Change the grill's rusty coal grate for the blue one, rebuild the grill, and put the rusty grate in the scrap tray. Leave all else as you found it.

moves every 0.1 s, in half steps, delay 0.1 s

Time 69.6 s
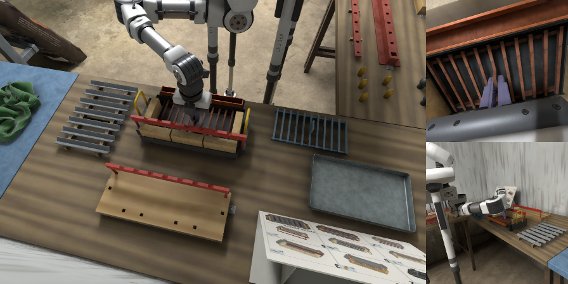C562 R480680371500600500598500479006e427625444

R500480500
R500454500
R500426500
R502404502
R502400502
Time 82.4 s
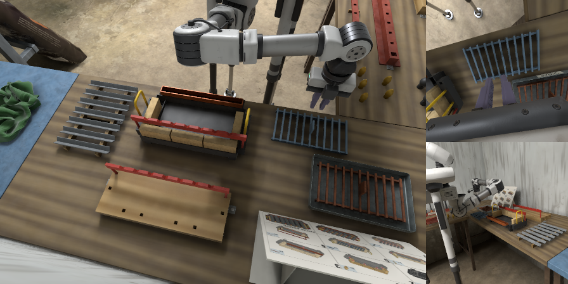C562 R573656365500600500597500477024e484606376

hold
R502500500
R512498500
R524498499
R526504499
R522518498500502500500
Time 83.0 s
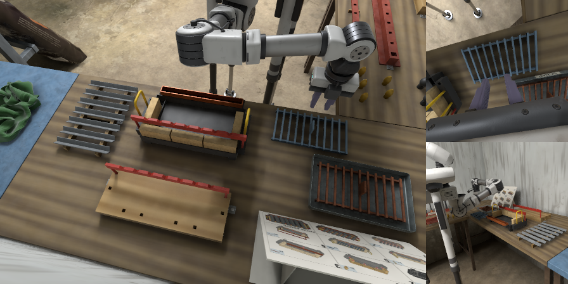C562 R577656365500600500597500477030e488605375

R514542497
R504564499
R500578500
R500582500
R500576500
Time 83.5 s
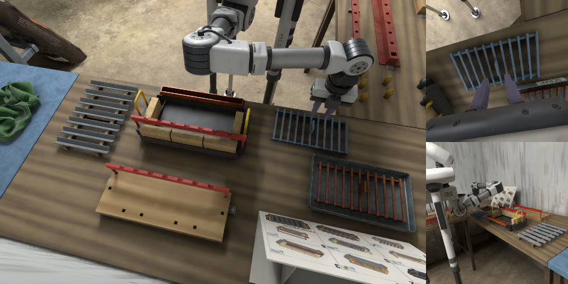C562 R579670364500600501597500476030e489613372

R500566500
R500550498
R500540498
R500526500
R500516500
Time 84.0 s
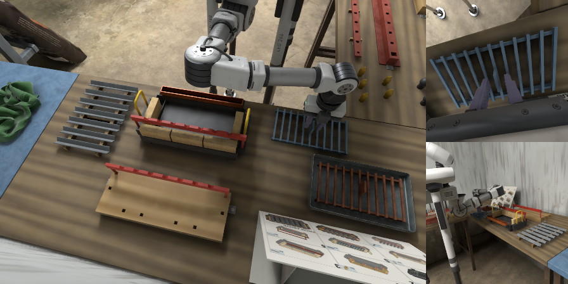C562 R579685364500600501597500476030e489619370

hold
R500502500
hold
hold
R500500500500500500470
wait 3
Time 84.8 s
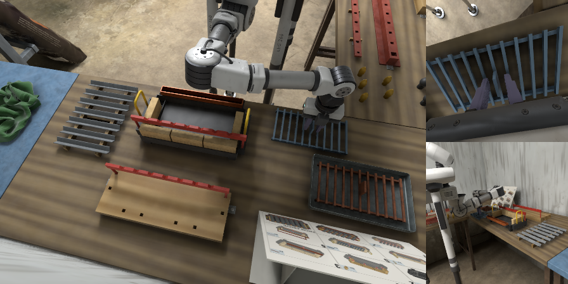C562 R579686364500600501597500476030e489619370

hold
hold
hold
hold
R500492500
R500480500
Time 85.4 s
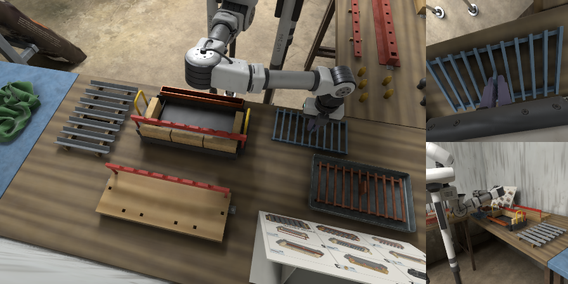C562 R579686364500600501597500477006e489619370

R500452500
R500422502
R496394501
R488380502
R468380502
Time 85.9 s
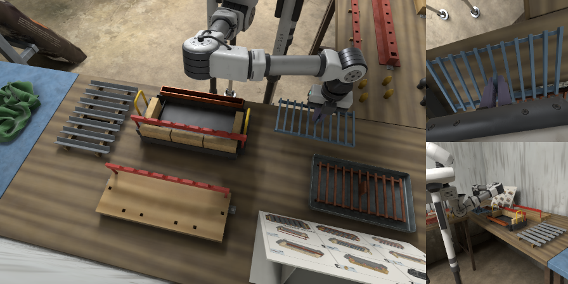C562 R578666364500600501597500476006e488610373

R442388503
R413406505
R389430507
R373458509
R367480508
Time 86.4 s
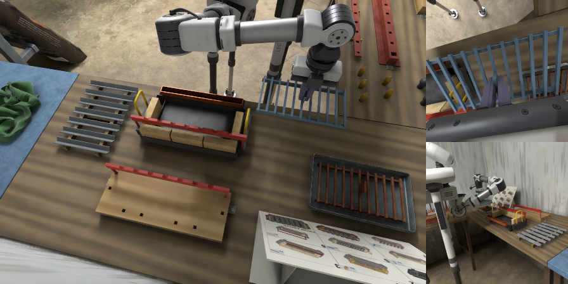C562 R554644366500600500597500477006e468604386

R367494508
R367498508500498502500e403518588
R369498507e410506603
R369496507e420500612
R367498508500500500500e429502618
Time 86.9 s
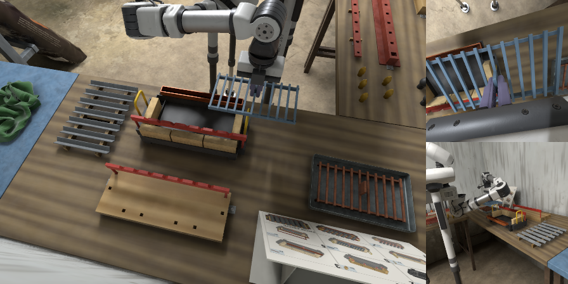C562 R519644368500600500598500478006e443609410

R367498508e442500619
R371502509500500500500e455500615
R377512508e468500606
R395522506500500500500e479498590
R419528504e484508564
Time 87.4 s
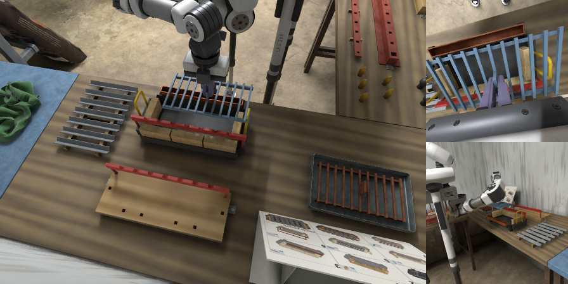C562 R487647370501600500598499479006e432609439

R447526502
R474520501
R492508502
R498500500
R500496500
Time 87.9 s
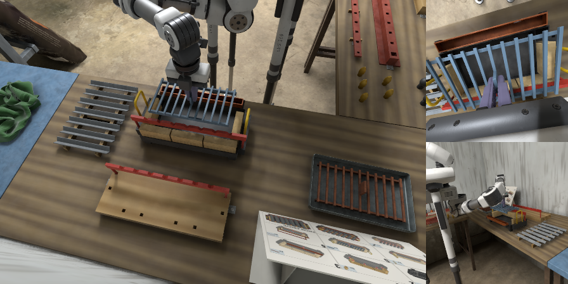C562 R480652371501600500598499479006e430612444

hold
hold
R500504500
R500516500
R498534500
R498548500500498500500
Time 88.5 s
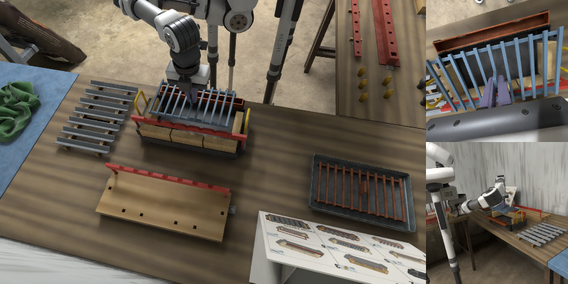C562 R480655370501600500598499479006e430615444

R498556500
R500556500
R500552500
R500548502
R500542502
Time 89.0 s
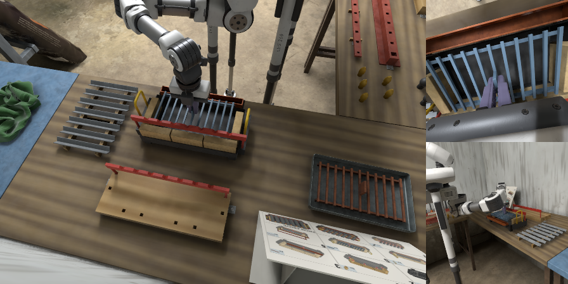C562 R480671370501600500598499480006e428623444

R500534500
R500526500
R500518500
R500510502
R500504500
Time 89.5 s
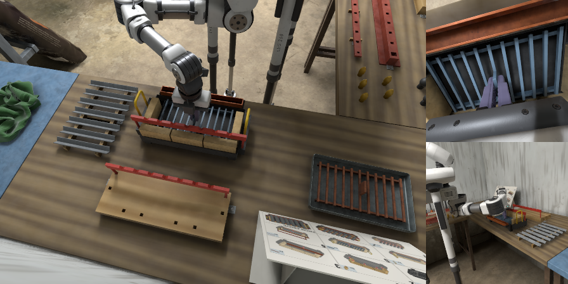C562 R480679370501600500598499480006e427626444

R500500500
hold
hold
R500502500500500500519
hold
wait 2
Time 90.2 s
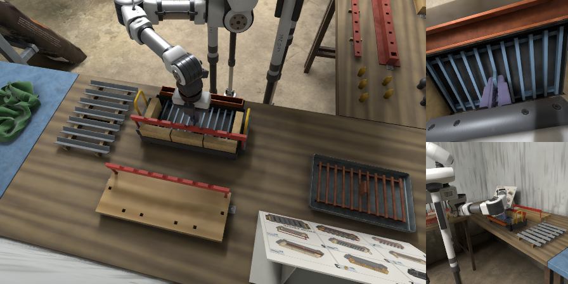C562 R480680370501600500598499480015e427627444

hold
hold
R500492500
R500478500
R499452494500508500503
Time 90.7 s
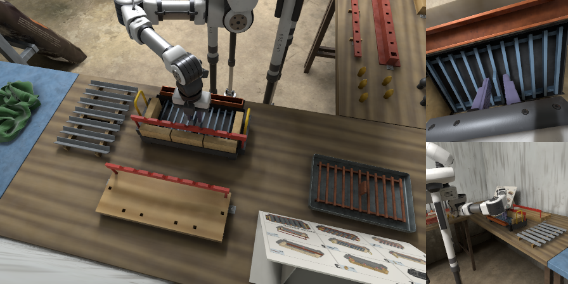C562 R480679370501600500598499480025e427627444

R495422483500520500500
R491412467500534500500
R486418450500550500500
R480440429500562500500
R474466411500566500500e525456442
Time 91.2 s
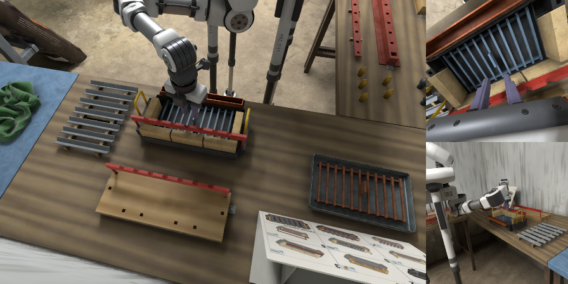C562 R476659359501600500584499446028e431613437

R473488403500568500500
R470496400498568500500
R469500396498568500500
R467502396500568500500
R468502400500568500500
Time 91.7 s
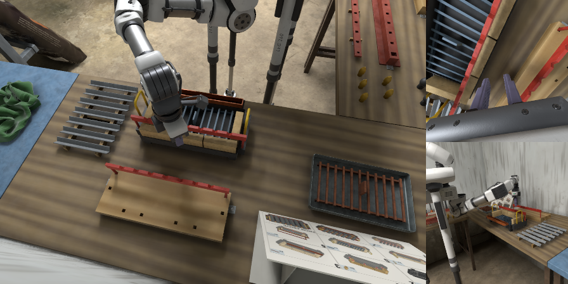C562 R468657333501600501536500407028e439608417

R472502408498568502500
R477508423498564502500
R482522440498556502500
R486540458498542500500
R491556477498524500500
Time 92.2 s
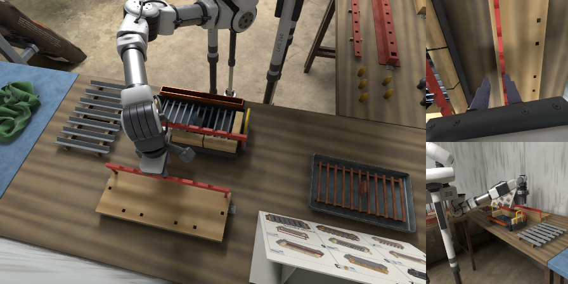C562 R463660315500600501486501401028e447609404

R496558491498510500500
R497550496
R498536498
R500524500
R500512500
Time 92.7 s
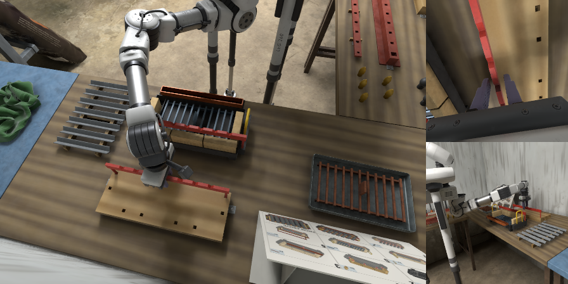C562 R462673313500600500479500402028e446615402

hold
hold
hold
R500500500500500500472
hold
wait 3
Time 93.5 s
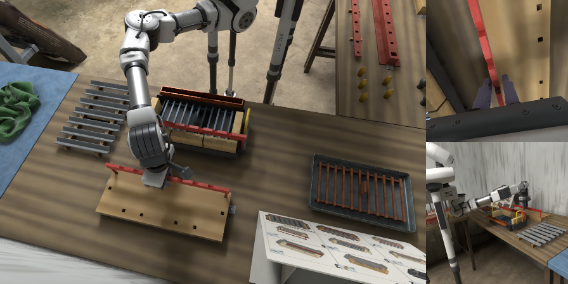C562 R462673313500600500479500402016e446615402

hold
R500492500
R500480500
R500454500
R500428502
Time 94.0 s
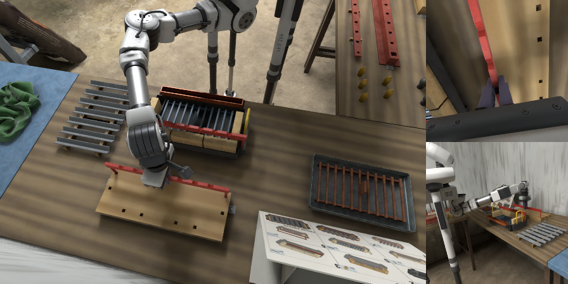C562 R462670313500600500479500402009e447614402

R503410504
R504406511
R510408529
R516410552
R522412571
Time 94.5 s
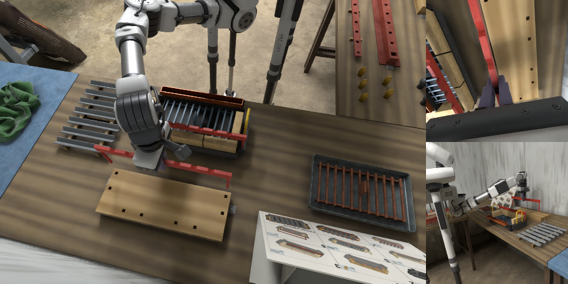C562 R464647319500600500479500402009e448602407

R525418585502500500500
R526434593e476478564
R526458593e470494567
R526480593
R526490593
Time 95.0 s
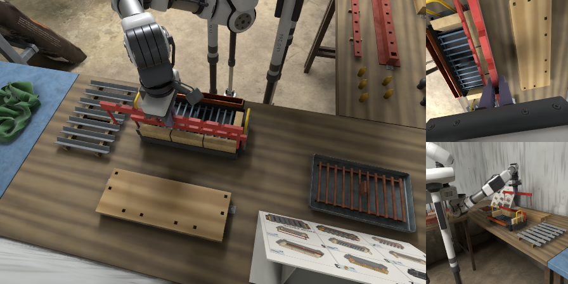C562 R471633342500600500478500402009e442596425

R526496593
R526498593
R526500593
R528500592
R526510589
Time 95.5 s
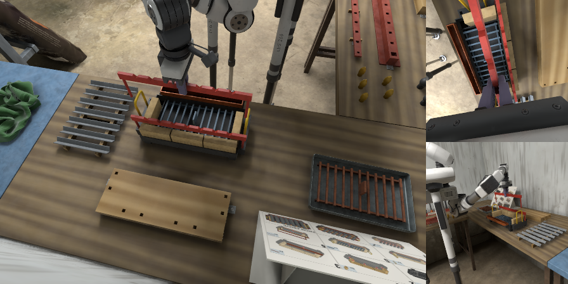C562 R478632367500600500478500402009e437595444

R522528581
R519550564
R512568540e485530536
R506574519e487528519
R502568508e489526508
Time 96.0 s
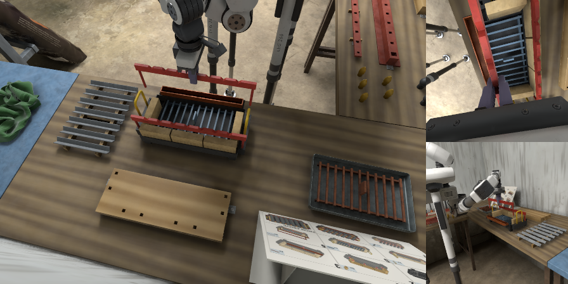C562 R482647381500600500478500402009e434602456

R498554502e490524502
R498542500e492518502
R500530500
R500518500
R500506500
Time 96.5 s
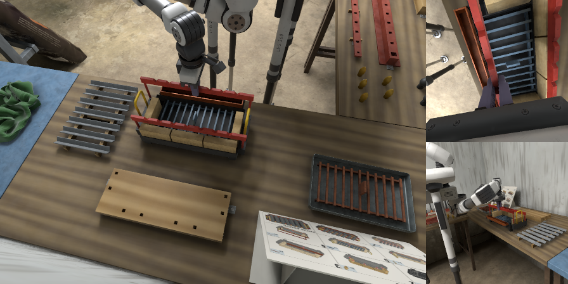C562 R482658381501600500479501402009e432606456

hold
hold
hold
R502500502
R502506502500498500500
R502508500
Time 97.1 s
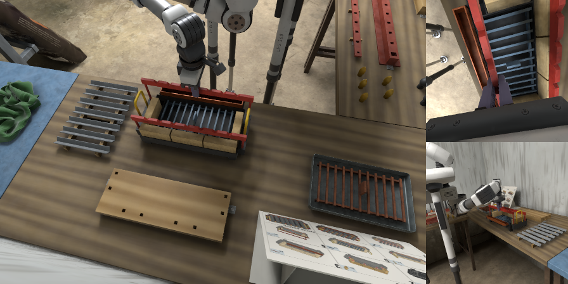C562 R482660382501600500479500402009e431607456

R500508500
R500508500
R500508502
R500508500
R500508500
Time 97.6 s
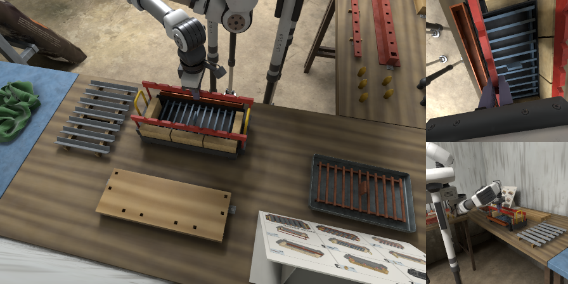C562 R482663381501600500479500402009e431608456

R500508500
R500508500
R500506500
R500506500
R500508502
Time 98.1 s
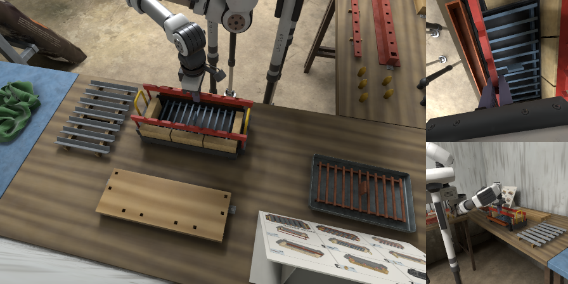C562 R482666381501600500479500402009e431610455

R500508502
R500508500
R500506500
R500502500
hold
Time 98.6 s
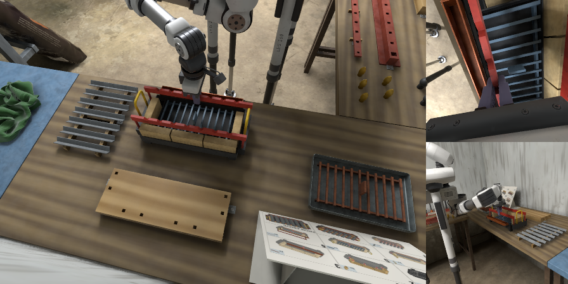C562 R482668381501600500479500402009e430611455

hold
R500502500500500500524
hold
hold
hold
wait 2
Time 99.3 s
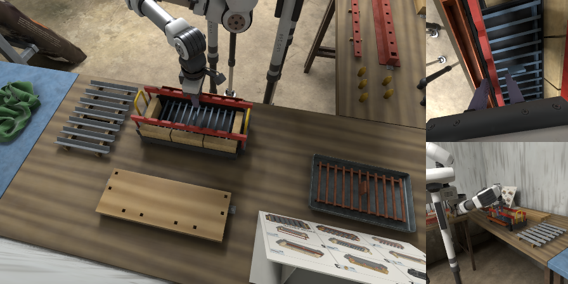C562 R482668381501600500479500402033e430611455

R500496500
R500482500
R493468504
R477456509
R456454517
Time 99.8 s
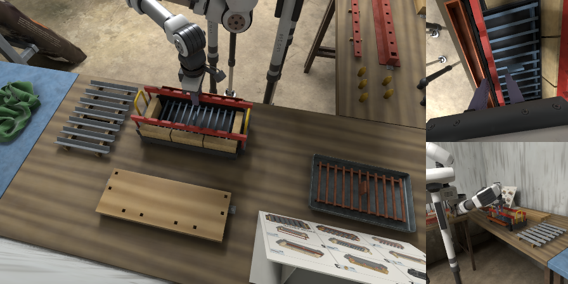C562 R481664382501600500479500402033e431609458

R428468528
R405488537
R390498540
R386500543
R384500543e519504576
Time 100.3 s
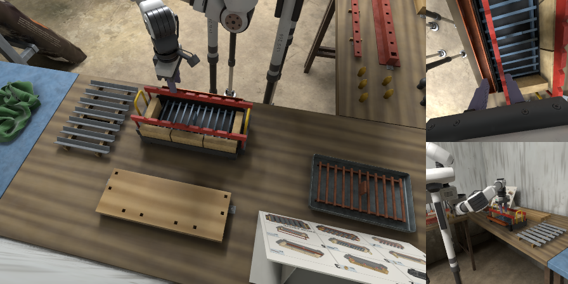C562 R458658390501600500479500402033e432616477

R382502544e526486570
R383504546e521498557
R384516543e512520542
R382540544
R384562543
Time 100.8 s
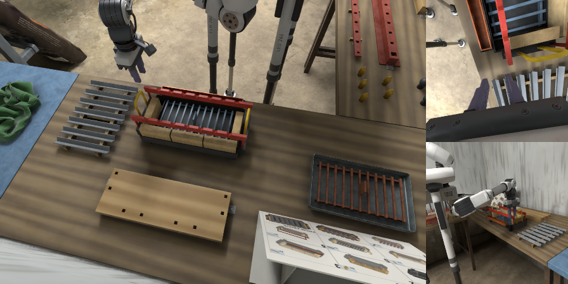C562 R431660401501600500479500402033e436617490

R390576540
R405582535
R428576526
R452564517
R477550507
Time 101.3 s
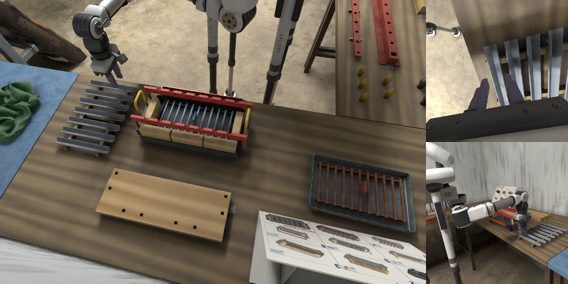C562 R404679411501600500479500402033e436629495

R492540502
R500526498
R500514498
R502506498500502500500
hold
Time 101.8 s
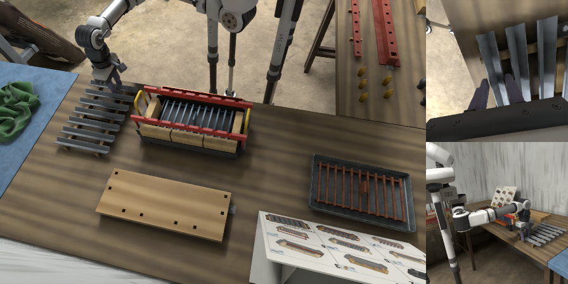C562 R401688412501600500479500402033e436633495

hold
R500498500
hold
R500500500500500500485
hold
R500500500
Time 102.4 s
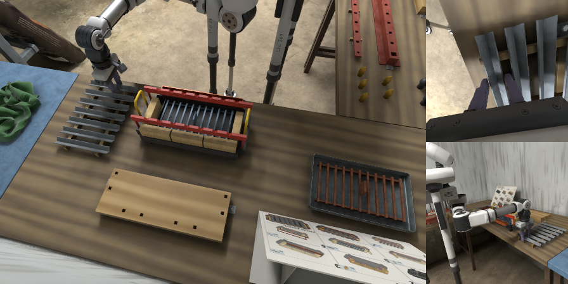C562 R401688412501600500479500402033e436633495

hold
hold
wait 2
R500490500
R500476500
R507450496500498500500
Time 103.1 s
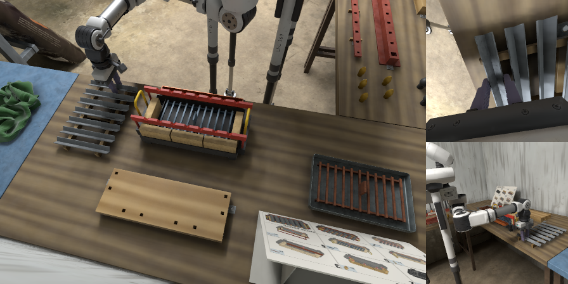C562 R401687412501600500479500402028e436632495

R519424492500494500500
R542410484500488500500
R564406473500480500500
R583406465500472500500e507428484
R594408461500466500500e511420482
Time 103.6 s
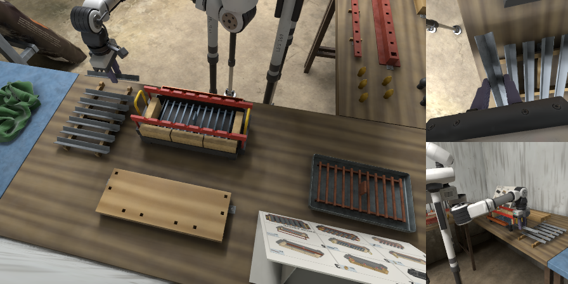C562 R411666408501600499490500401028e437619493

R598424460500460500500e505442475
R598446458500458498500e496470468
R598468458500458498500e491482465
R598486458500456500500
R598498460500456500500
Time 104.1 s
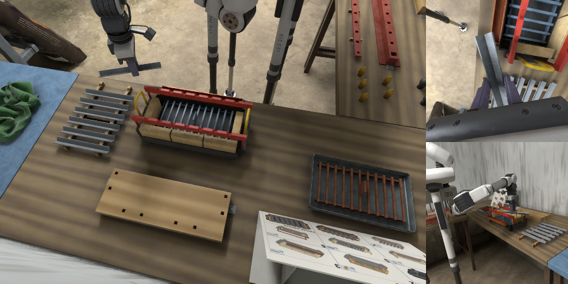C562 R437650397501600500527500404028e436609484

R596502461500458498500
R596502461500458498500
R598500458500458500500
R598500458500458500500e491486424
R596498461500456500500e495484422
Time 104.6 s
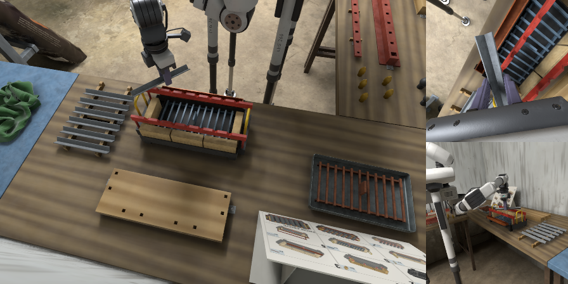C562 R461651387501600500559500419028e433609471

R596498461500458498500
R598500460500458498500e495506401
R598500458500458500500
R596500459498458500500
R596500461498460498500
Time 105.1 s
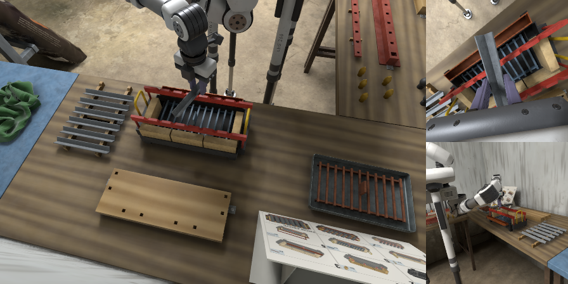C562 R489651375500600501588500452028e433606441

R594502461500464498500
R585514465500472500500
R568532472500480500500
R543540481500488500500
R520540490498494498500
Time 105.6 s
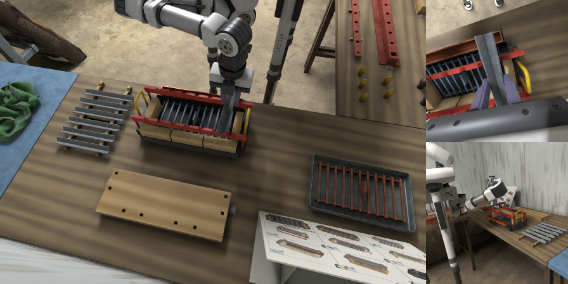C562 R510654367500600501597500476028e439606421

R506530497
R500518500500500500500
R500508500
hold
hold
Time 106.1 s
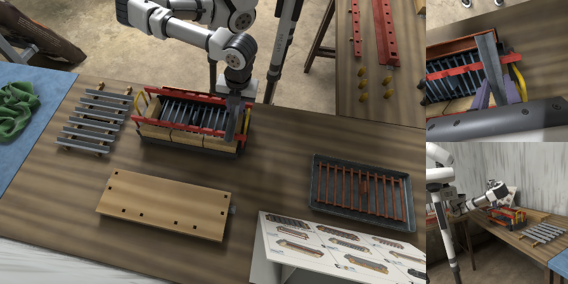C562 R513661366501600501598499479028e439608418

hold
R498500500
R496504501500500500510
R496504501500500500506
hold
hold
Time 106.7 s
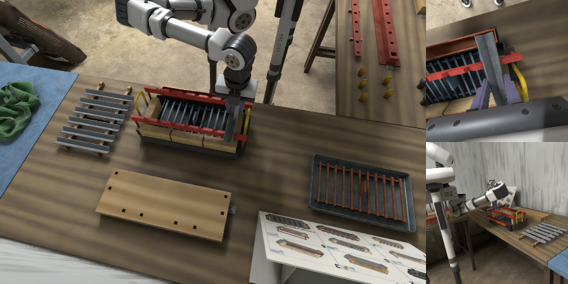C562 R512662366501600501598499479028e439609418

hold
hold
R500498500
R500486500e503488504
R498472500e504482507
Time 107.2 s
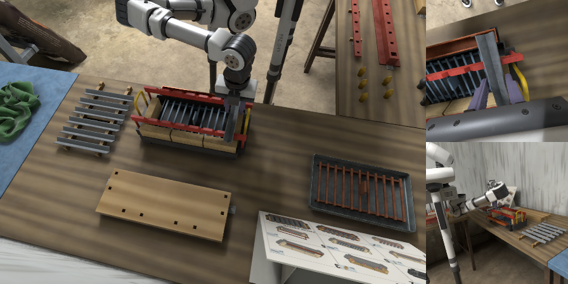C562 R512662366501600501598499479034e439609418

R488468502500504500500
R471474510500510500500
R444486517500518500500
R420494526500526500500
R402500531500536500500
